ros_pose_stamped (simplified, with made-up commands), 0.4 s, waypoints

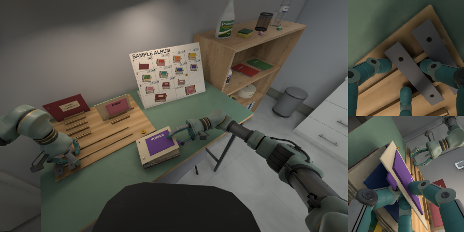R 439 40 66, -40 91 -12, 74 40 54, 0, tips 0 -7 146, 10 6 147, -6 2 145. L 344 441 24, 0 0 -100, -51 86 0, 45, tips 0 30 147, 26 -16 147, -26 -15 146. Base. Camera 105 6 560, 68 4 -73, 5 -100 0
right_pose: {position: {x: 0.4395, y: 0.0403, z: 0.0663}, orientation: {x: -0.212, y: -0.719, z: -0.504, w: 0.430}}
right_gripper: {position: 0.0002}
right_thumb: {thumb_x: 0.0000, thumb_y: -0.0069, thumb_z: 0.1456}
right_index: {index_x: 0.0095, index_y: 0.0061, index_z: 0.1467}
right_middle: {middle_x: -0.0058, middle_y: 0.0018, middle_z: 0.1447}
left_pose: {position: {x: 0.3444, y: 0.4405, z: 0.0244}, orientation: {x: -0.262, y: 0.965, z: -0.001, w: 0.001}}
left_gripper: {position: 0.0448}
left_thumb: {thumb_x: 0.0000, thumb_y: 0.0302, thumb_z: 0.1468}
left_index: {index_x: 0.0265, index_y: -0.0155, index_z: 0.1468}
left_middle: {middle_x: -0.0261, middle_y: -0.0154, middle_z: 0.1464}
base: {forward: 0.0000, left: 0.0000, turn_left: 0.000}

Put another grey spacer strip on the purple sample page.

right_pose: {position: {x: 0.4398, y: 0.0411, z: 0.0672}, orientation: {x: -0.213, y: -0.725, z: -0.498, w: 0.425}}
right_gripper: {position: 0.0130}
right_thumb: {thumb_x: 0.0000, thumb_y: 0.0081, thumb_z: 0.1361}
right_index: {index_x: -0.0125, index_y: -0.0074, index_z: 0.1312}
right_middle: {middle_x: 0.0132, middle_y: -0.0077, middle_z: 0.1312}
left_pose: {position: {x: 0.3447, y: 0.4399, z: 0.0246}, orientation: {x: -0.262, y: 0.965, z: -0.001, w: 0.001}}
left_gripper: {position: 0.0368}
left_thumb: {thumb_x: 0.0000, thumb_y: 0.0252, thumb_z: 0.1468}
left_index: {index_x: 0.0220, index_y: -0.0130, index_z: 0.1468}
left_middle: {middle_x: -0.0226, middle_y: -0.0129, middle_z: 0.1464}
base: {forward: -0.0001, left: 0.0000, turn_left: 0.000}
